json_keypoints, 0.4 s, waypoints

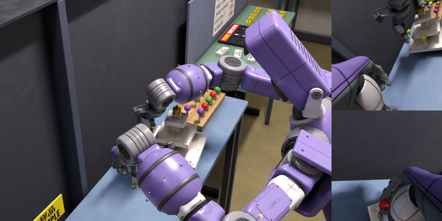R 584 94 132, -12 11 -99, 78 -60 -16, 17, tips 15 30 124, 24 63 125, 6 63 125, -10 43 56. L 489 360 216, 0 0 -100, -77 64 0, 42, tips 15 -18 124, 24 -75 126, 6 -75 126, -10 -41 66. Camera 50 1063 980, 36 -75 -55, -90 -44 2
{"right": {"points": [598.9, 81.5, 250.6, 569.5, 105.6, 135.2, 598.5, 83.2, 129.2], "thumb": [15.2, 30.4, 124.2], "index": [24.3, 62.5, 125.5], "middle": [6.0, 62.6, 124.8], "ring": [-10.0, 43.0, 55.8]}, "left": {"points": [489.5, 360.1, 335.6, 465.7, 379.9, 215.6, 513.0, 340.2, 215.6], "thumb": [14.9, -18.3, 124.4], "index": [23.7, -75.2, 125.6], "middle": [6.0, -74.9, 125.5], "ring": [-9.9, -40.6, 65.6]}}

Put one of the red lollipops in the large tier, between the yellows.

{"right": {"points": [607.4, 68.4, 245.5, 580.9, 94.1, 130.8, 598.1, 81.0, 126.0], "thumb": [16.1, 38.4, 122.0], "index": [22.8, 57.9, 124.2], "middle": [6.0, 59.4, 123.9], "ring": [-10.0, 43.1, 55.8]}, "left": {"points": [489.5, 360.0, 335.6, 465.6, 379.9, 215.7, 513.2, 340.0, 215.6], "thumb": [14.8, -17.9, 124.5], "index": [23.8, -75.6, 125.5], "middle": [5.9, -74.9, 125.5], "ring": [-9.9, -41.0, 65.4]}}
